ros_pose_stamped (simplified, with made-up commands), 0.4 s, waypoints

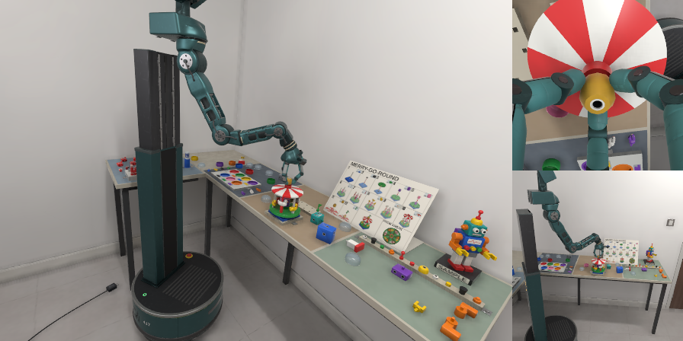R 565 89 988, 0 0 -100, -95 -32 0, 25, tips 0 -21 152, 18 10 152, -18 10 152. Base. Camera 834 -993 1391, -36 88 -32, 91 40 9
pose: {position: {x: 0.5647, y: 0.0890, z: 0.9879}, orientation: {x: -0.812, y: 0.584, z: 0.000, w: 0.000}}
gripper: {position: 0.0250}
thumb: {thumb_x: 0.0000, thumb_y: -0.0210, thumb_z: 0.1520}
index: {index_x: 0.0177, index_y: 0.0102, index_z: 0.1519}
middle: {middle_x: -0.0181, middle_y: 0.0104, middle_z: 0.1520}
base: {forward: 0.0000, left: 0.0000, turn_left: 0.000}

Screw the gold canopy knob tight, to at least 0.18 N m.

pose: {position: {x: 0.5650, y: 0.0888, z: 0.9880}, orientation: {x: -0.863, y: 0.505, z: 0.001, w: -0.001}}
gripper: {position: 0.0296}
thumb: {thumb_x: 0.0000, thumb_y: -0.0240, thumb_z: 0.1524}
index: {index_x: 0.0201, index_y: 0.0117, index_z: 0.1523}
middle: {middle_x: -0.0204, middle_y: 0.0119, middle_z: 0.1525}
base: {forward: -0.0002, left: 0.0000, turn_left: 0.000}
